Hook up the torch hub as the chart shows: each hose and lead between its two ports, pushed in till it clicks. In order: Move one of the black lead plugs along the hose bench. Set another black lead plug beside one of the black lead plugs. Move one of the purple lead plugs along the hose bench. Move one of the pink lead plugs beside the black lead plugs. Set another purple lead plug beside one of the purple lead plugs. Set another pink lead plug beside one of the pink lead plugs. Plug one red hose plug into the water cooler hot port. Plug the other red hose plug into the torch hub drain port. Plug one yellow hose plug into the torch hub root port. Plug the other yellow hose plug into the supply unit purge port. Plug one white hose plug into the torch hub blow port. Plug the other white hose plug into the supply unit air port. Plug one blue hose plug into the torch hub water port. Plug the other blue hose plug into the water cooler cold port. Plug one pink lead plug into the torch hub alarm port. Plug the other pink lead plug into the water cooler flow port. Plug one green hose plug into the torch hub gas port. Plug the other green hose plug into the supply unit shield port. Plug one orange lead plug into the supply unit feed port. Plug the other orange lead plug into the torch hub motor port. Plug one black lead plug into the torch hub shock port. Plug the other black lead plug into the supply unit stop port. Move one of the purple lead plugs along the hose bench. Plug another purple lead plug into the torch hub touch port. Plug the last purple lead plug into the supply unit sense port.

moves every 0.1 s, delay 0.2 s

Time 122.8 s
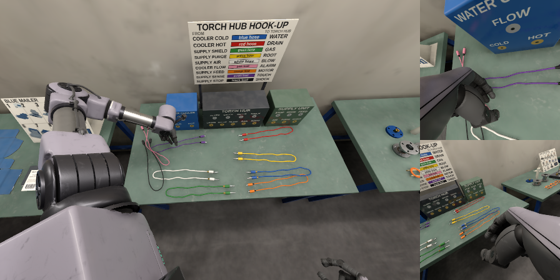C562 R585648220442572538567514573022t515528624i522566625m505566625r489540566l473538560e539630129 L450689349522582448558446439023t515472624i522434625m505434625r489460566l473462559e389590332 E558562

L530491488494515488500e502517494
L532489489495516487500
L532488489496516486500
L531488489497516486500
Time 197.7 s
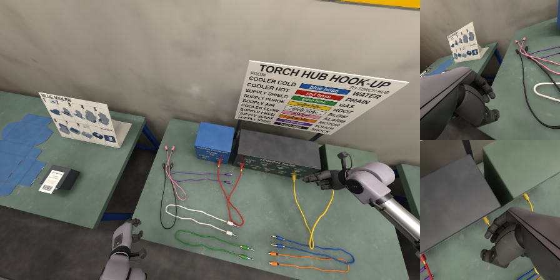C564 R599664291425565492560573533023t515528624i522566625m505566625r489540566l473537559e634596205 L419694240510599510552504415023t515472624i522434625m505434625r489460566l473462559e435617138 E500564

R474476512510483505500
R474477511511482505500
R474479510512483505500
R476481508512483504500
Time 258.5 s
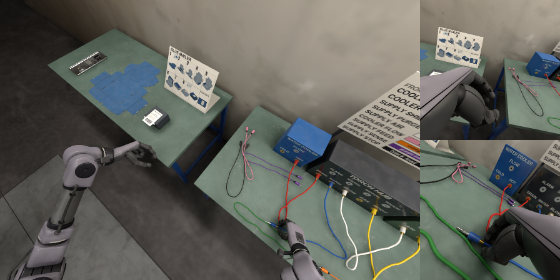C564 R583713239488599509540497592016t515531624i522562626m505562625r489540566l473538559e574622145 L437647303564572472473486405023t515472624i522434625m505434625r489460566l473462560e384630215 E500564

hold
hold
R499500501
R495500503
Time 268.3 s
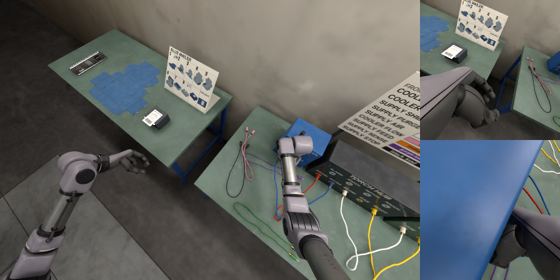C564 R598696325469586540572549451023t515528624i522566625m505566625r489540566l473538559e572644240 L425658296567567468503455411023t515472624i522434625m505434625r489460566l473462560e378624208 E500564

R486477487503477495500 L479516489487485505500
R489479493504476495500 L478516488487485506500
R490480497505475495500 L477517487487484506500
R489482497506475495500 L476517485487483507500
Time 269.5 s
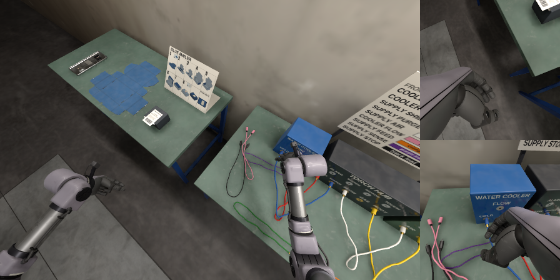C564 R582674315452586520581534547023t515528624i522566625m505566625r489540566l473538559e576649215 L395678279565574483568434469023t515472624i522434625m505434625r489460566l473462560e368609197 E500564

R488486494507476502500 L472510483493483512500
R488485495507476502500 L471510483494483512500
R488486495507477503500 L471508484495484512500
R487485495507476504500 L470507484496483513500
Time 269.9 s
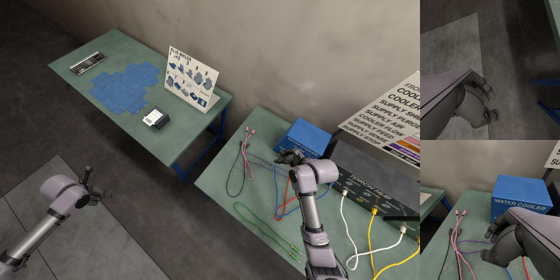C564 R576668312446583511559528576023t515528624i522566625m505566625r489540566l473538559e587646208 L382682272555583490583444495023t515472624i522434625m505434625r489460566l473462560e365604195 E500564

R488485494506477505500 L471505484497484513500
R488484494506477505500 L470504484497484514500
R486484494505477505500 L470503484498485514500
R486483495505477506500 L471504484499485515500
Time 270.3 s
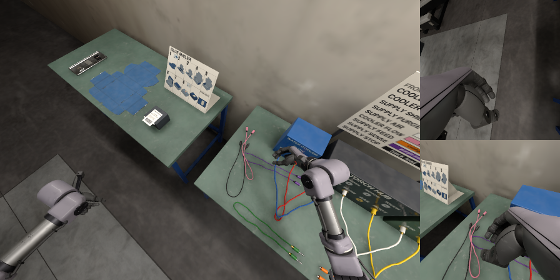C564 R570661309439579497523522595023t515528624i522566625m505566625r489540566l473538559e601638206 L367685265538593499591464521023t515472624i522434625m505434625r489460566l473462560e364600194 E500564

R485482495504477507500 L470502485500486515500
R485481494503478507500 L470501484501486515500
R484481494503480506500 L469499484501486516500
R484482493502483505500 L470498483502486517500
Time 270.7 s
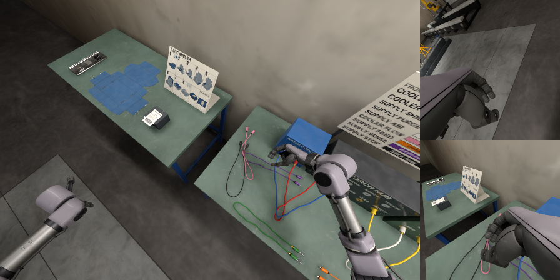C564 R564654306436575483494517598023t515528624i522566625m505566625r489540566l473538559e610631210 L355686259520598504591480537023t515472624i522434625m505434625r489460566l473462560e363599192 E500564

R488486495501488504500 L475498484502488515500
R492490497500492503500 L477498485502490514500
R496495499 L483497490502492511500
L490498493501495507500
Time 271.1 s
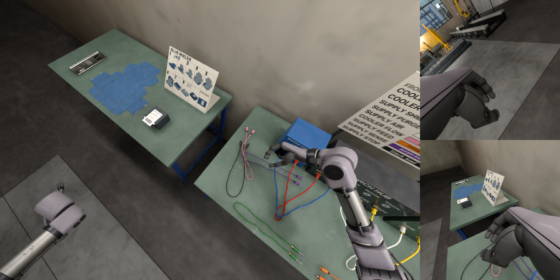C564 R558648303437572472474514596023t515528624i522566625m505566625r489540566l473538559e611630214 L343686253496600508585499553023t515472624i522434625m505434625r489460566l473462560e365600188 E500564

L495499497
R500500500 L498500499500499501500
hold
hold
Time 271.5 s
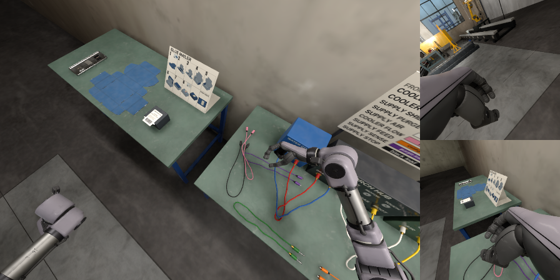C564 R558647303437572472473514595023t515528624i522566625m505566625r489540566l473538559e612629215 L340685251489599509582504557023t515472624i522434625m505434625r489460566l473462560e366602188 E500564

hold
B500499497
B500499490
B501499483
B501499476
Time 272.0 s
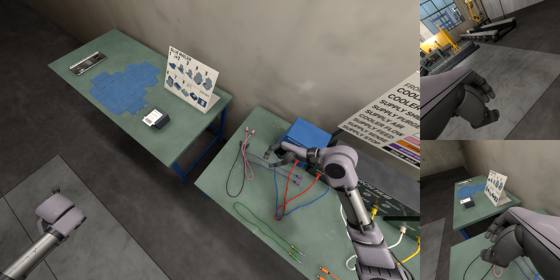C564 R558647303437572472473514595023t515528624i522566625m505566625r489540566l473538559e612629214 L340685251489599509582504558023t515472624i522434625m505434625r489460566l473462560e366602188 E500564

B501498469
R500500500 B502497461
B502497456
B502497450
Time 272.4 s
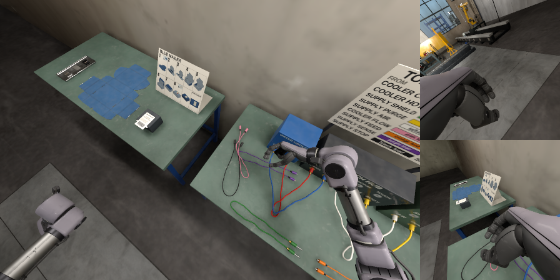C564 R558647303437572472473514595023t515528624i522566625m505566625r489540566l473538559e612629215 L340685251489599509582504558023t515472624i522434625m505434625r489460566l473462560e366602188 E500564

B502497444
B503496438
B503496433
B503496429
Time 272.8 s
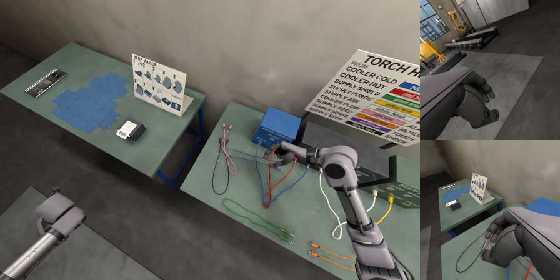C564 R558647303436572472473514595023t515528624i522566625m505566625r489540566l473538559e612630215 L340685251489599509582504558023t515472624i522434625m505434625r489460566l473462560e366602188 E500564

B503496425
B504495421
B504495420
B504495418
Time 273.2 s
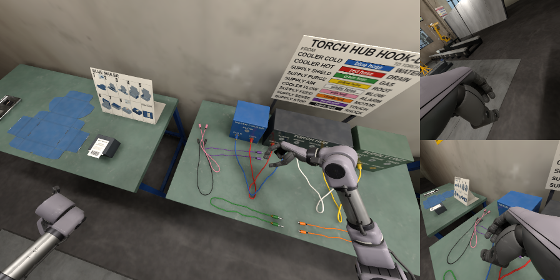C564 R558647303436572472473514595023t515528624i522566625m505566625r489540566l473538559e612629215 L340685251489599509582504558023t515472624i522434625m505434625r489460566l473462560e366602187 E500564

B503495416
B503494414
B504494413
B504495414
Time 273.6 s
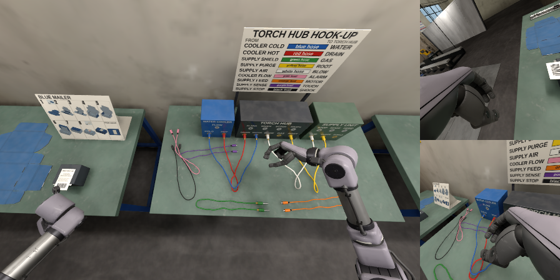C564 R558647303436572472473514595023t515528624i522566625m505566625r489540566l473538559e612629211 L340685251489599509582504558023t515472624i522434625m505434625r489460566l473462560e366602192 E500564

B504495416
B503495415
B503495417
B503495419
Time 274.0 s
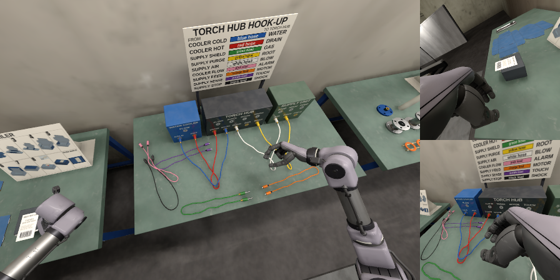C564 R558647303436572472473514595023t515528624i522566625m505566625r489540566l473538559e612629215 L340685251489599509582504558023t515472624i522434625m505434625r489460566l473462560e366602187 E500564

B504495423
B504495427
B503496432
B502496436
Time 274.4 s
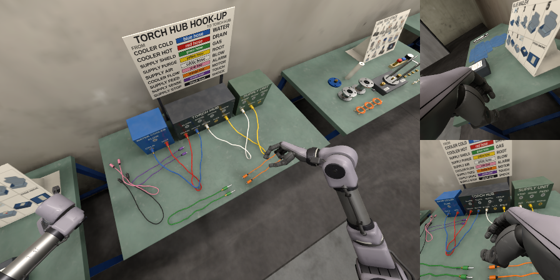C564 R558647303436572472474514595023t515528624i522566625m505566625r489540566l473538559e612629215 L340685251489599509582504558023t515472624i522434625m505434625r489460566l473462560e366602187 E500564

B502497442
B503497446
B503497451
B502497458
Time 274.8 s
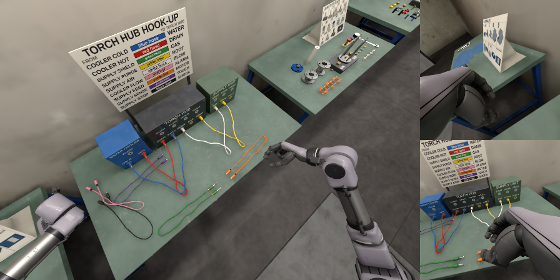C564 R558647303436572472473514595023t515528624i522566625m505566625r489540566l473538559e612629213 L340685251489599509582504558023t515472624i522434625m505434625r489460566l473462560e366602190 E500564

B501498464
B501498472
B501499478
B501499486
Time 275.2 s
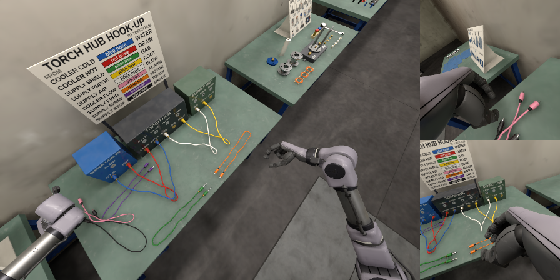C564 R558647303437572472473514595023t515528624i522566625m505566625r489540566l473538559e612630214 L340685251489599509582504558023t515472624i522434625m505434625r489460566l473462560e366602189 E500564

B500500492
hold
hold
hold
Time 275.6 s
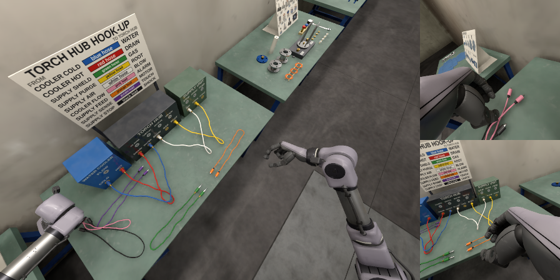C564 R558647303437572472473514595023t515528624i522566625m505566625r489540566l473538559e611630215 L340685251489599509582504558023t515472624i522434625m505434625r489460566l473462560e366602187 E500564

hold
hold
L499501500
L493504502
L487510504499499499500
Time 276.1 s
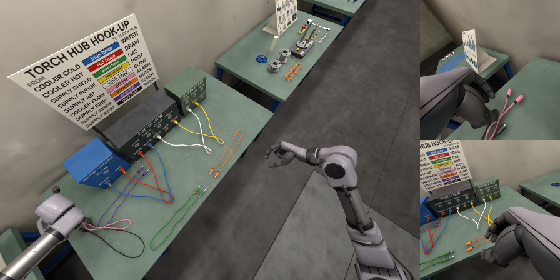C564 R558647303437572472473514595023t515528624i522566625m505566625r489540566l473538559e611630215 L340685251489599509582504557023t515472624i522434625m505434625r489460566l473462560e366602187 E500564

L479519506499497498500
L473527508498496498500
L476531508498497498500
L483532506498497498500
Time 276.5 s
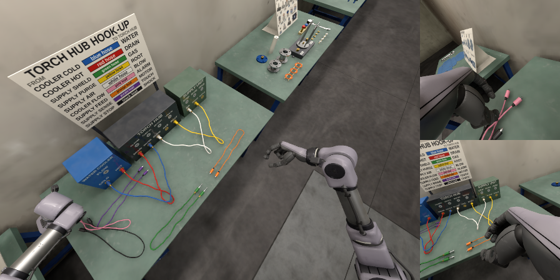C564 R558647303437572472473514595023t515528624i522566625m505566625r489540566l473538559e611630215 L333691253491599508580502560023t515472624i522434625m505434625r489460566l473462560e373615190 E500564

L491526503499498499500
L496518501499499500500
L498509500
hold
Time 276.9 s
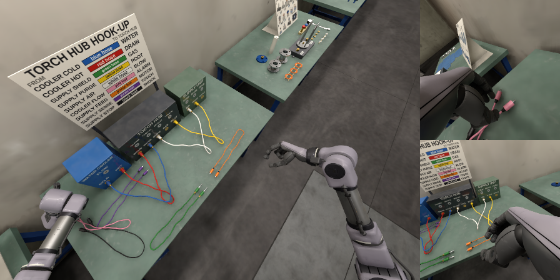C564 R558647303437572472473514595023t515528624i522566625m505566625r489540566l473538559e611630215 L327703255495600504578501562023t515472624i522434625m505434625r489460566l473462560e382627198 E500564

hold
hold
L499506501
L497513503
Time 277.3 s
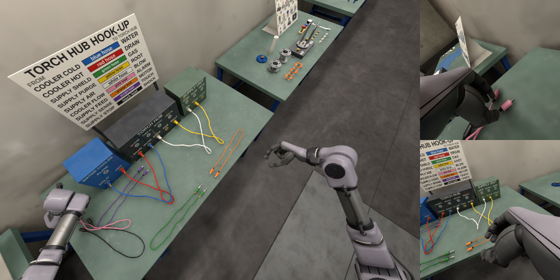C564 R558647303437572472473514595023t515528624i522566625m505566625r489540566l473538559e611630215 L326704255494600504578502563023t515472624i522434625m505434625r489460566l473462560e382628199 E500564

L496518505
L496518505
L498515503
L500510501
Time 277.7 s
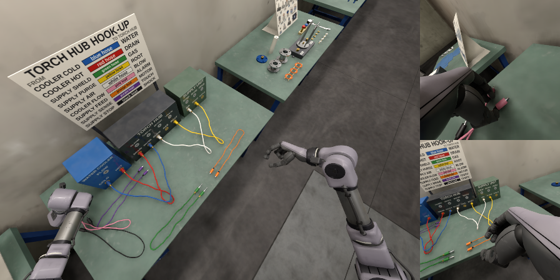C564 R558647303437572472473514595023t515528624i522566625m505566625r489540566l473538559e611630215 L325711257494600504578502563023t515472624i522434625m505434625r489460566l473462560e387633204 E500564

L501505500
L501503499
Lm500499501
hold
